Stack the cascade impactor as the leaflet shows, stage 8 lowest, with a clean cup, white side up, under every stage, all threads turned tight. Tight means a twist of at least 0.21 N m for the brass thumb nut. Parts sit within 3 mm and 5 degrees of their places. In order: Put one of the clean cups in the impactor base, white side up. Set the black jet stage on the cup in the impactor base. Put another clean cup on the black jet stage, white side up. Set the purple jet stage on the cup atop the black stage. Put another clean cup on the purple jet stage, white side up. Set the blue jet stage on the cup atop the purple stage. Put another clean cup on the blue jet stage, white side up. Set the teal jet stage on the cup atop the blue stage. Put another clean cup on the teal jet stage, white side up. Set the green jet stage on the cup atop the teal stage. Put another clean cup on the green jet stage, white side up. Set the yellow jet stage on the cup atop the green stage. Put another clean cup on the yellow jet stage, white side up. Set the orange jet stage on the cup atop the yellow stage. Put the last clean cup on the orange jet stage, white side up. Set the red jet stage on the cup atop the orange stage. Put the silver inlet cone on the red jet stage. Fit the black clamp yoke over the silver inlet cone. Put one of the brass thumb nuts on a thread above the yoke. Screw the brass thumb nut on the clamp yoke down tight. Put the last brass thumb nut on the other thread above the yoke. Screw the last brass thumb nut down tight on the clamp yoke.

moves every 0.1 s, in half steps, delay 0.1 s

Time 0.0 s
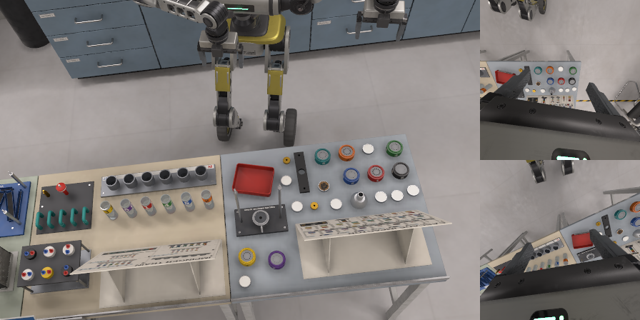C561 R462812510500600500599500485110e406771554 L582795513500600499599500485110e576765581

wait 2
L503502503498502501500
L507504508500504503500
L510506512498506504500
L513508515498510507500
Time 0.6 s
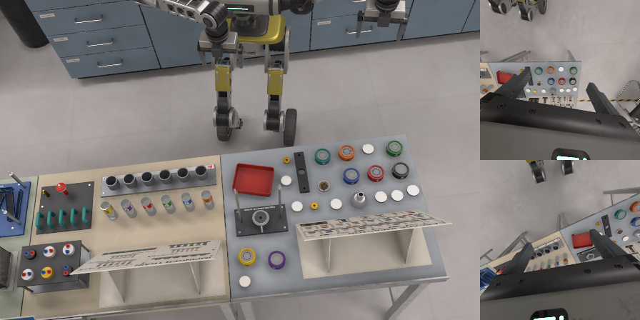C561 R462812510500600500599500485110e406771554 L583795515498600499598502483110e578766582

L516512518497512508500e518514521
L517518523498516510500e522518526
L515520524495520512500e528524529
L517526525493522514500e532532531
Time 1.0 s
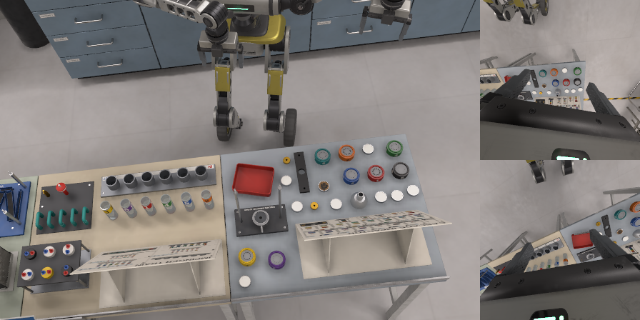C561 R462812510500600500599500485110e406771554 L587799519490599496595508471110e583770588

L514530525493526514500e535538531
L510534523492532515500e538544528
L503538521489536518500e538550528
L497544518486540517500e536556524
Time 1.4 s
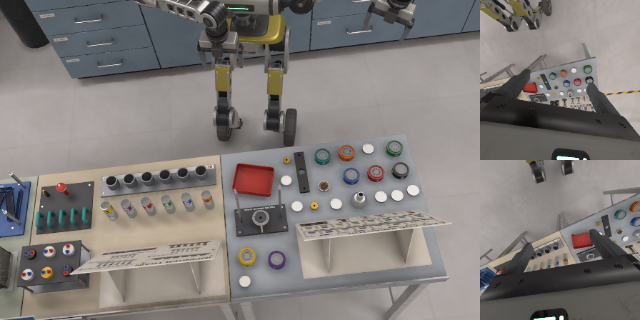C561 R462812510500600500599500485110e406771554 L589806524478597493585516449110e591779594

L489544515485544516500
L479544510483548517500
L470544505480554517500
L460542500477558517500
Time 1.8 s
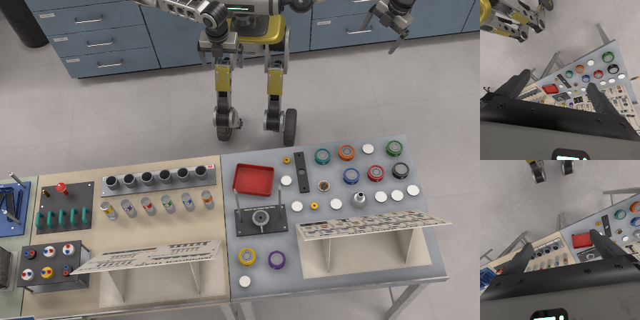C561 R462812510500600500599500485110e406771554 L584816526463592491559516421110e599794597

L449536496475560514500e525568486
L439530494471564512500e522568476
L431524491469568510500e518568466
L426518490467570507500e513562457
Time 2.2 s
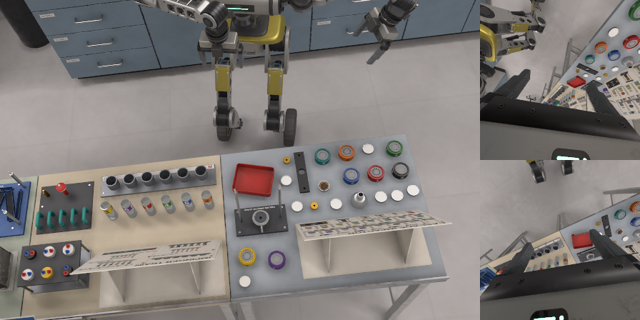C561 R462812510500600500599500485110e406771554 L572823525451587492514499401110e604809593

L420510492463572506500e508552454
L415502496460574503500e503542445
L414496498460574500500e498532439
L415492502461574497500
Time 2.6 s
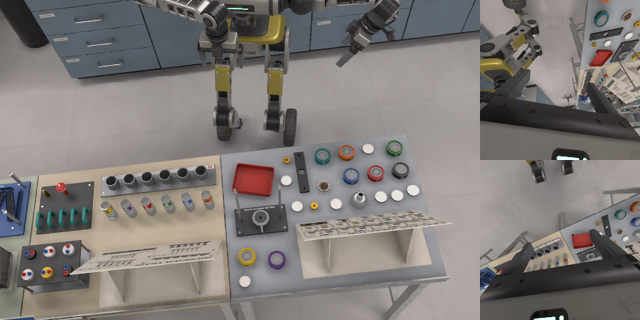C561 R462812510500600500599500485110e406771554 L554823524447584496461472412110e604818581

L417488508458572494500
L420486514457570492500e485504439
Re498494501 L425484517458570488500e484490445
L432486522460568487500e481480450
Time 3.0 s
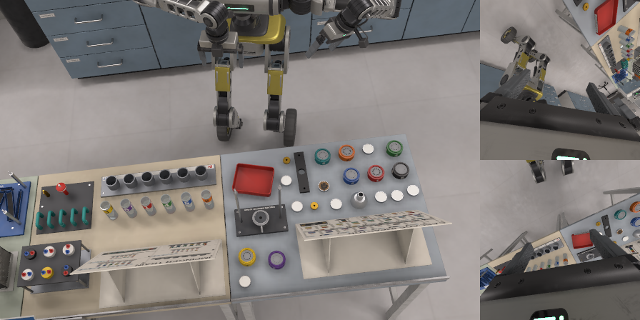C561 R462812510500600500599500485110e406771554 L537821526451587497423455455110e602819568

L434486525459568483500e480476449
L441488527460562481500e477466454
L451490526466556482500e479466463
L458494525467552480500e478464469
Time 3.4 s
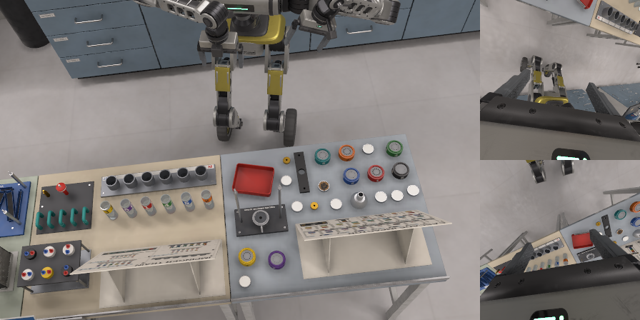C561 R462812510500600500599500485110e406771554 L524818531462592492408462509110e597813558

L466496522470546481500e479466473
L473498521473542481500e480464480
L477500520476536481500e483464486
L480500517480532483500e482466489
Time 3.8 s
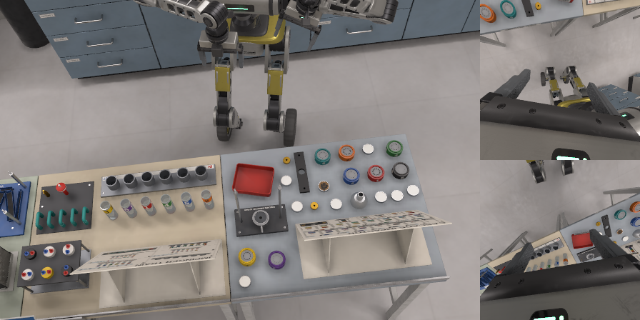C561 R462812510500600500599500485110e406771554 L518818536473595483412482544110e593805553

L485500513484528485500e485472492
L491500511485522486500e488476495
L494500508488516489500e492482497
L495500507493512492500e493486498
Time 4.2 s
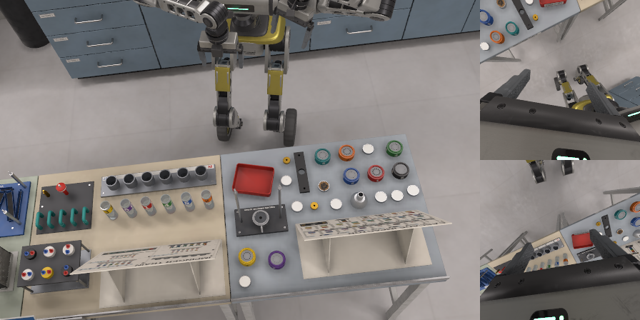C561 R462812510500600500599500485110e406771554 L515818538479595477420497559110e590799551

L495502504496508495500
hold
hold
hold
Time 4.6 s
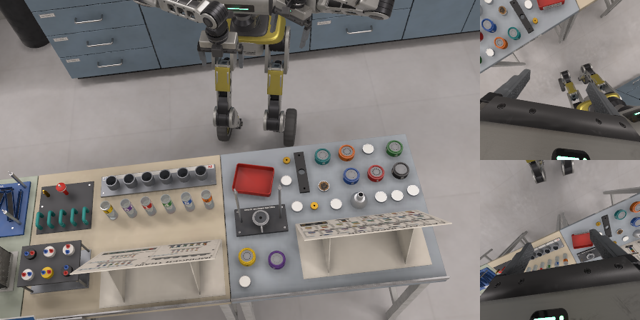C561 R462812510500600500599500485110e406771554 L515818539481595476422500562110e590798551

B500500504
B500500514
B500500527
R503500500 L503500500 B500500540
B500500551
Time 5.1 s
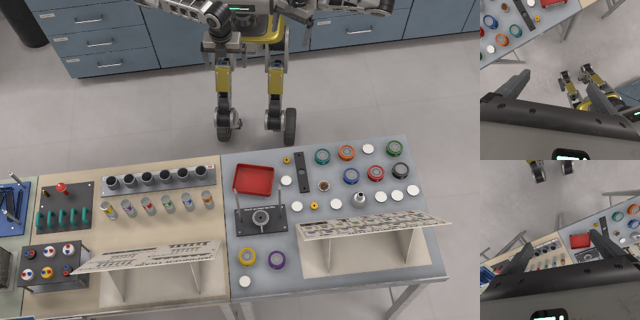C561 R467812510500600500600500491110e410771549 L518818541482595475418500558110e594798560

L501500502 B500500560
B500500567
B500500573
B500500576
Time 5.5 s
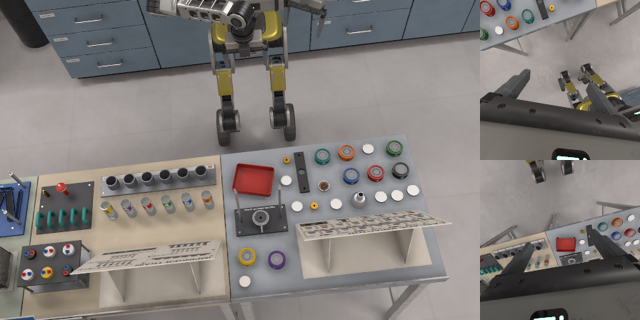C561 R486812509500600500600500509110e423771537 L531818550487595472409500542110e601799583

B500500577
B500500576
R500500500 B500500573
B500500567
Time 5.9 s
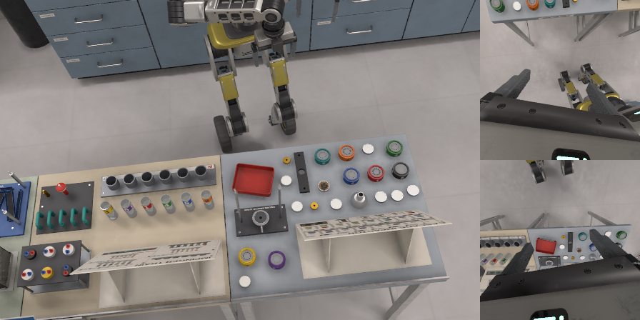C561 R509812514500600500595500532110e441771527 L543818563493595470402500520110e604799612

B500500559
B500500549
B500500539
B500500527
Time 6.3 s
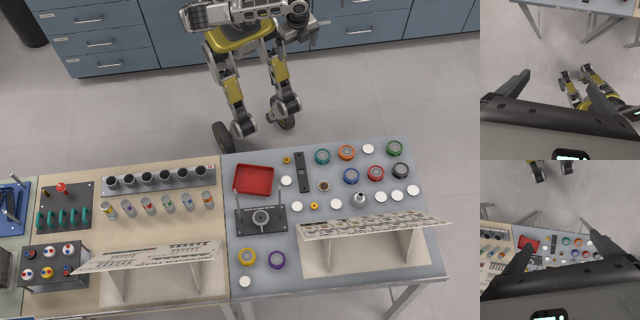C561 R524812521500600500588500547110e455771522 L550818575499595469400500503110e602799631

B500500514
R499500498 L499500498 B503500503
B511500499
L500500497 B521500499
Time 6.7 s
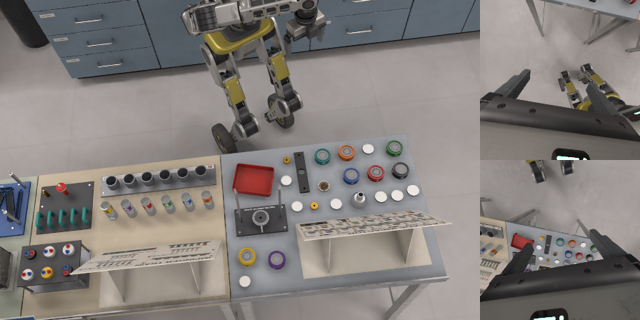C561 R528812522500600500586500550110e457771520 L551818577500595469400500500110e603798633

R502502496 B532500500
B542500500
B551500501
B557500501
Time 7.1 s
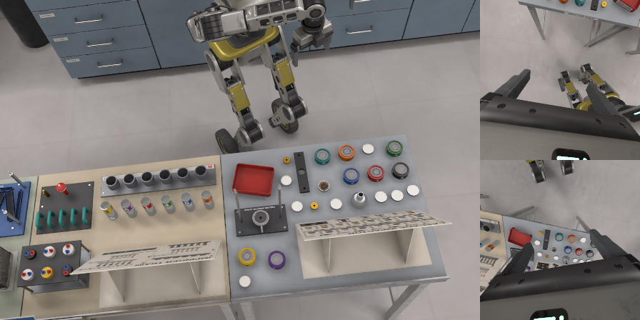C561 R535812509500600500587500550110e466771505 L559818564500595469400500500110e611798618

B562500500
B566500500
B568500500
B568500500
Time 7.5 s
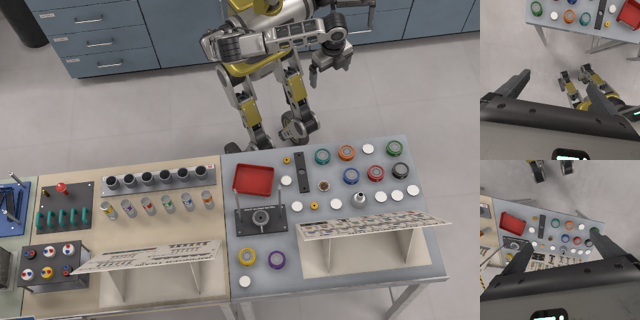C561 R549812485500600500586500550110e480771481 L572818540500595469400500500110e625798594

B566500500
B563500500
B558500500
B551500500
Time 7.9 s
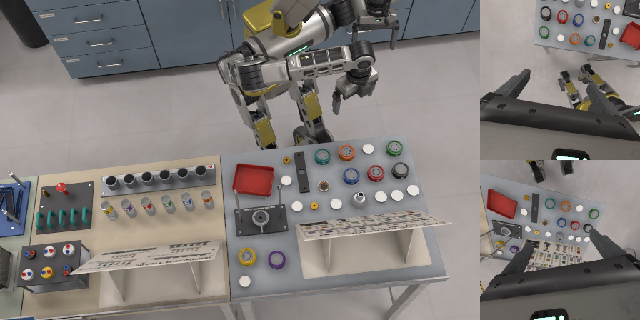C561 R563813461500600500586500550110e494771457 L587818516500595469400500500110e639798570

B543500500
B534500500
B524500500
B513500500
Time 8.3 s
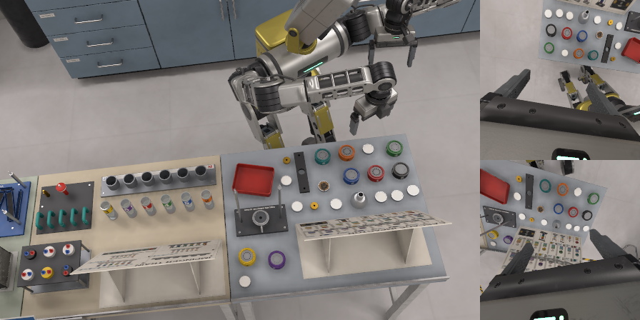C561 R572813445500600500586500550110e501771444 L596818501500595469400500500110e647798557

B504500498
B500500490
B499500477
R499500498 B500500463
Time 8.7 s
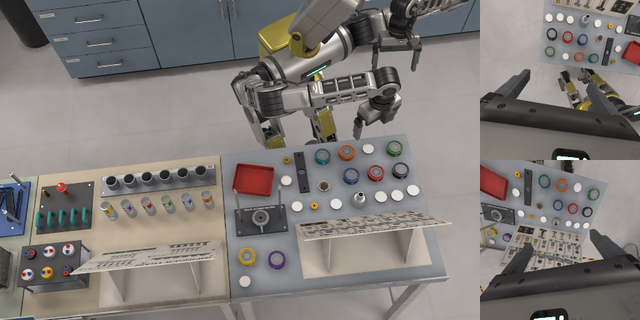C561 R571812443500600500587500549110e499771444 L596818498499595469400500502110e648798552

B500500451
R497500500 L499500498 B501500441
B501500433
R499500498 B500500427
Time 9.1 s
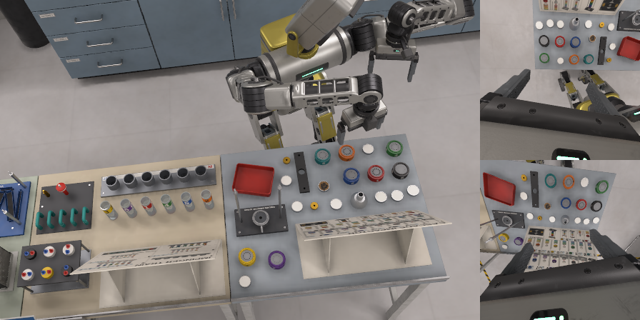C561 R557812437500600500594500535110e484771449 L590818487494595470401500517110e649798531

L499500498 B500500424
B500500424
B500500426
B500500430
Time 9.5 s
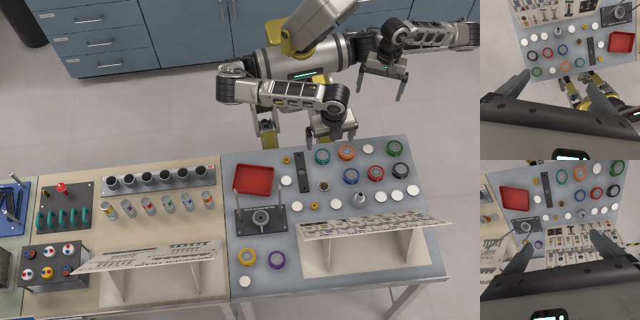C561 R534812431500600500599500513110e467771460 L578818473488595472408500539110e646798502

B500500436
B500500445
B500500456
L503500500 B500500468
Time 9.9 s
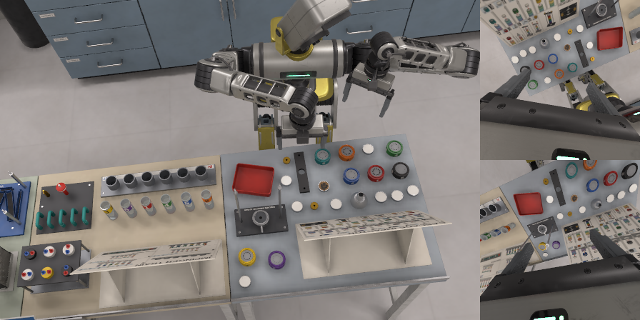C561 R516812431500600500600500494110e455771470 L566818464483595474416500555110e639798482

R503500500 B500500480
hold
L501500502
hold
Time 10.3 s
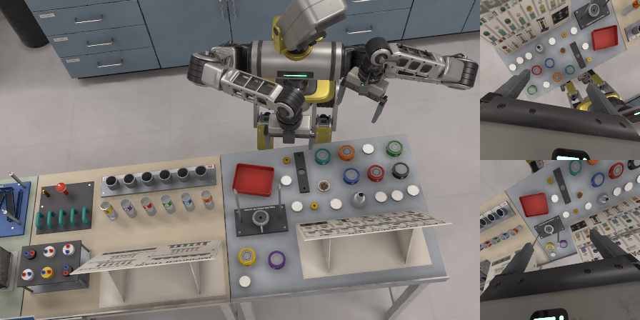C561 R511812432500600500599500489110e453771473 L563818462482595475419500559110e637798478

hold
hold
R500502500 L500502500
R500514500e500514500 L500514500e500514500
R500530500e500532500 L500530500e500530500
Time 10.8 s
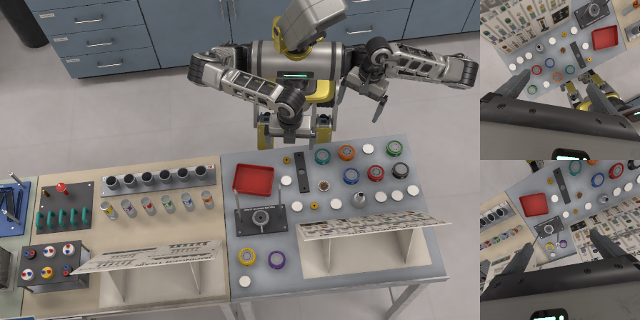C561 R511813432500600500599500490110e453772473 L563818462482595475419500559110e638800478

R500544500e500542500 L500544500e500542500
R500546500e499544498 L500546500e500544500
R500542500e500542500 L500542500e500544500
R500532500e501536502 L500532500e499536498
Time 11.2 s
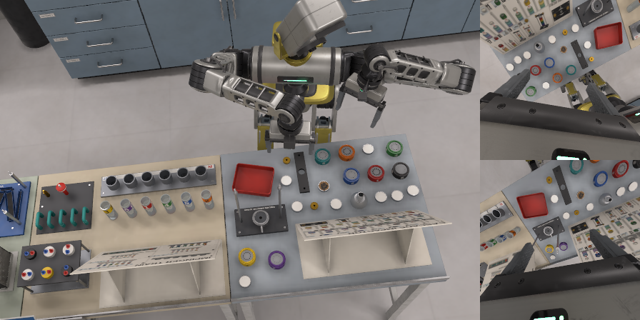C561 R511822432500600500599500490110e453782472 L563828462482595475419500559110e638809478

Re501518502
R500502500 L500502500
hold
hold
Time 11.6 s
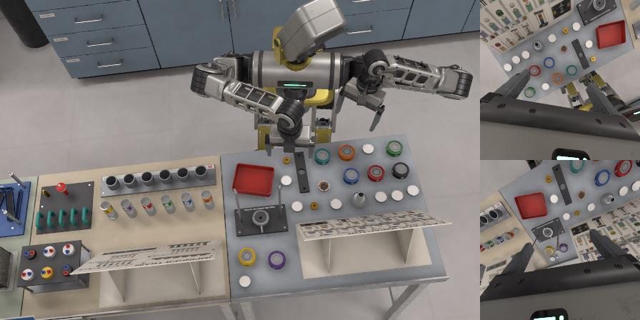C561 R511825432500600500599500489110e453784473 L563830462482595475419500559110e637811478

hold
hold
Re495516488
Re491532474
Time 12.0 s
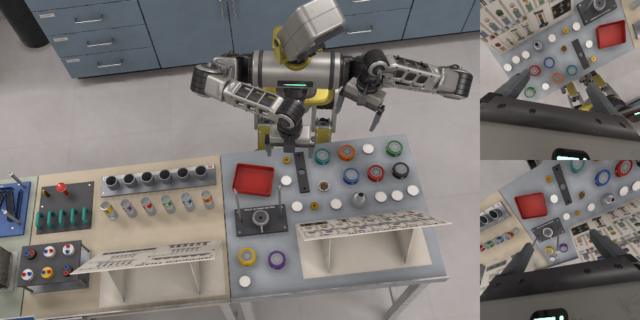C561 R511825432500600500599500490110e453785472 L563831462482595475419500559110e638811478

Re491540468
Re492540470
Re497540471
Re499540472
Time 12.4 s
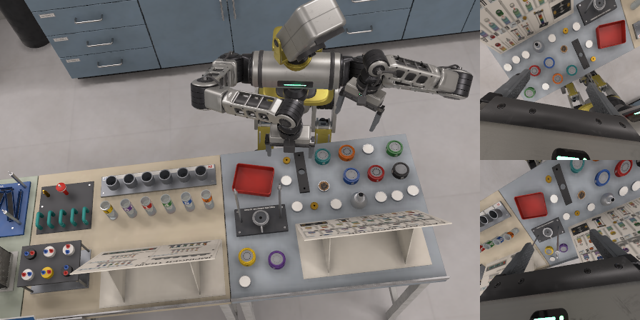C561 R511825432500600500599500489110e452793465 L563831462482595475419500559110e637811478

Re502534477
hold
hold
hold
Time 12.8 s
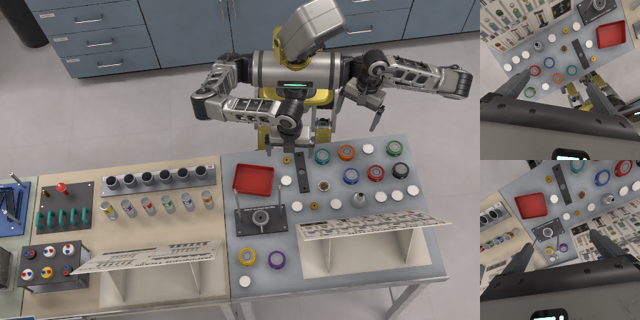C561 R511825432500600500599500489110e452798462 L563831462482595475419500559110e637811478

R507510499500504500460 L506510498500496500464
R513522497503510500460e507500499 L513520494500492500500
R516530494504522499464 L520526486500478500500
R518532493504536499500 L520528480498464501500
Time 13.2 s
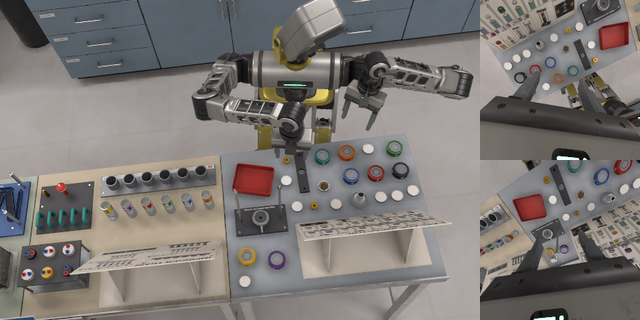C561 R513829431500600501598500481061e453798462 L566834461484595474415500552074e639814479

R519536494507552496500 L519528476497450500500
R519538494509562495500 L520526475497442500500
R518538493510566494500 L521524472499438498500
R519538494510568494500 L523526472500436500500e496494495
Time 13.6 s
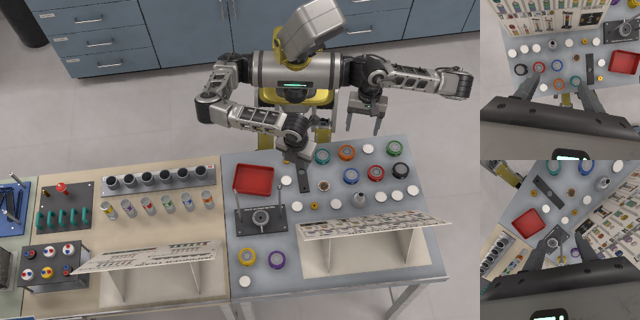C561 R517837430505600507581500442056e454801460 L570840455496595468401500514074e639814479

R522542495509568489500 L530528474500436500500
R525550495510568487500 L537530476499438498500
R530562495508566485500 L543534476499438498500
R540574495507566484500e482524494 L546536477500436500500
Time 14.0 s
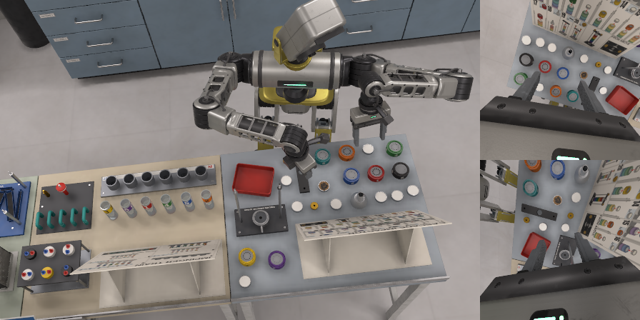C561 R523848429518598508543500410056e451806458 L578847450511595470405500467074e640816478

R547582494506566479500 L550540481500436500500
R549586492505566478500 L551542483500438500500
R549586492500566479500 L551544485497438500500
R549580490497566479500 L551546488499436498500
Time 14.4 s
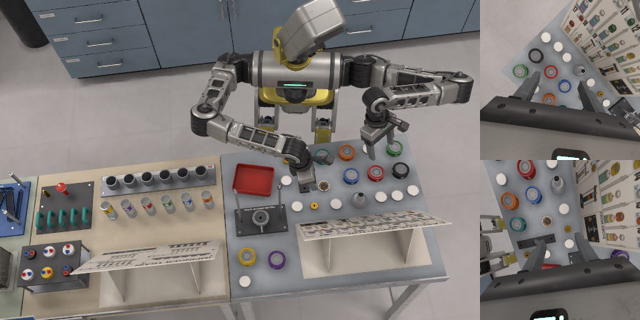C561 R533866427534594498495500400056e448812457 L588856446523595478431500428074e642821481

R549576490496566480500 L549548490499436498500
R545576488493566482500 L546550492499438498500e509516513
R545574488490564485500 L543550498499442498500
R543568489490560485500 L540546500497444497500
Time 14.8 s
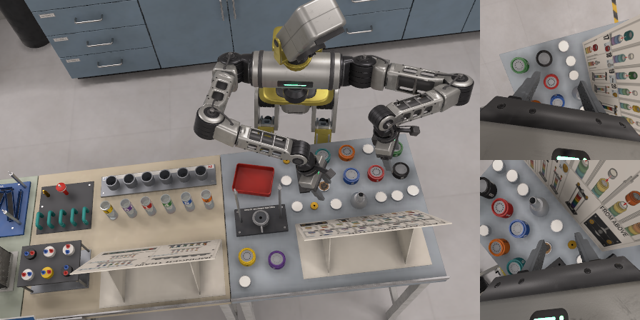C561 R543883425540589476449500414056e455812455 L599866444532594490471500404074e644825483

R542564490490554488500e566512488 L538552504499442496500
R539562490489550491500e568528487 L538556507500440494500
R533550490491540492500e560530490 L536562514500438494500
R525534492492530494500 L534566521500438494500
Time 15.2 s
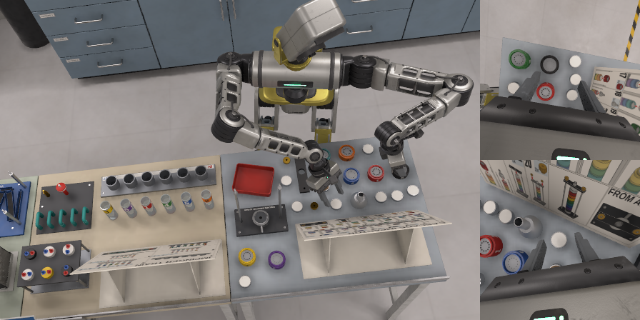C561 R551896423535583457422500437056e469816453 L607878446536593506515500401074e645830485

R513518494495518497500 L529566528502442493500
R506508500 L523562530502448493500
L515550527500460494500
L510536521502472496500
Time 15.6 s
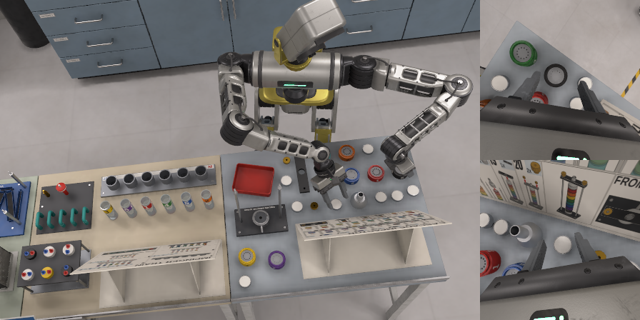C561 R553898423532582453418500443056e472819453 L612892452536591521551500414074e647833488

L505520512502484499500
L502508506
hold
hold
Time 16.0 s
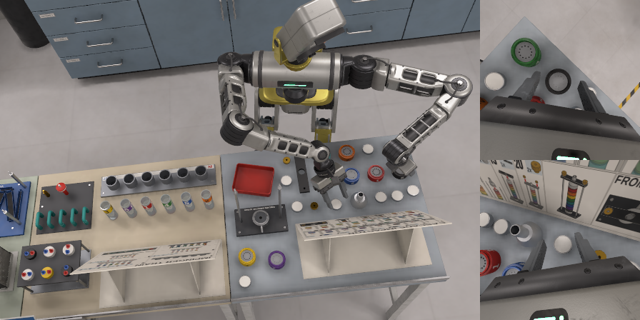C561 R553898423532582453418500443056e472819453 L613894454534591524557500418074e647834488

R497506497
R497512497502500499500
R497518497
R499520498
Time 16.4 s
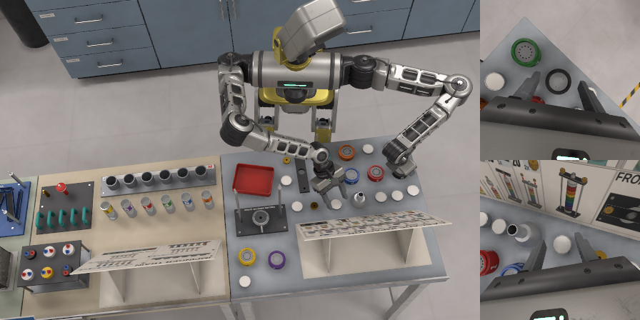C561 R553900422533582453418501443056e472820452 L612894454534591524557500418074e647834488

R499518498
R500512500
hold
hold
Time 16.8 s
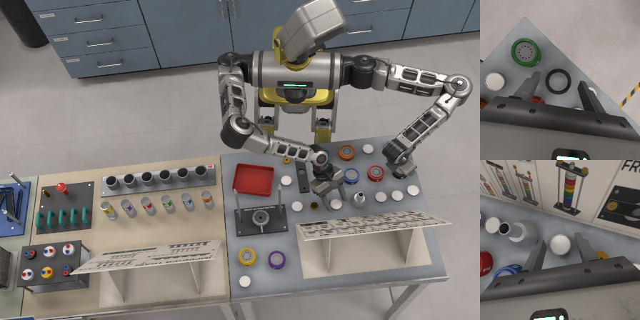C561 R553903422533582453418500443056e472822452 L612894454534591524557500418074e647834488

R500500500500500500460
R500500500500500500460
R500500500500500500460
R500500500500500500490
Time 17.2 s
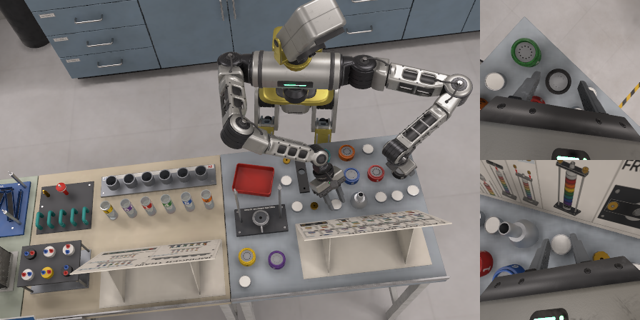C561 R553903422533582453418500443039e472822452 L612894454534591524557500418074e647834488

R500498500500500500490
R497488500500500500490
R493476501
R476466500500504500500
R452462499500506500500e460462508
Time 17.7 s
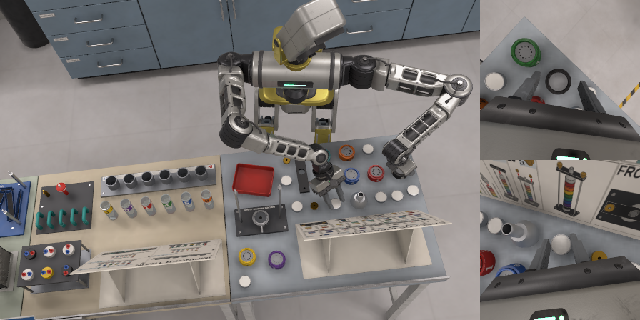C561 R551900422533582453418500443039e469819452 L613894454534591524557500418074e647834488

R423468500500510500500e438462511
R401476501500514500500e418468515
R388484501500516500500e409476520
R384490502500518500500e409482526
